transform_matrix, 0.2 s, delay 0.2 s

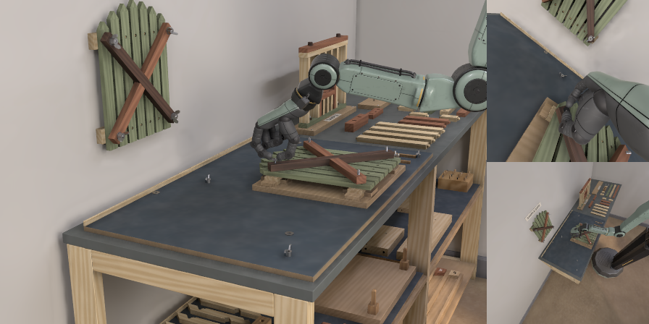R 622 135 82, 0 0 -100, 100 -5 0, 4, tips 23 39 129, 25 70 131, 8 54 76, -13 51 68. Base. Camera -33 1626 580, 43 -86 -29, -90 -44 -2
matrix: 0.052 0.999 0.002 0.622 0.999 -0.052 -0.002 0.135 -0.002 0.002 -1.000 0.082; gripper: 0.004; thumb: 0.023 0.039 0.129; index: 0.025 0.070 0.131; middle: 0.008 0.054 0.076; ring: -0.013 0.051 0.068
base: 0.000 0.000 0.000

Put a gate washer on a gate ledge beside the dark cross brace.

matrix: 0.052 0.999 0.002 0.623 0.999 -0.052 -0.001 0.135 -0.001 0.003 -1.000 0.075; gripper: 0.000; thumb: 0.023 0.047 0.126; index: 0.026 0.062 0.127; middle: 0.008 0.054 0.077; ring: -0.013 0.052 0.068
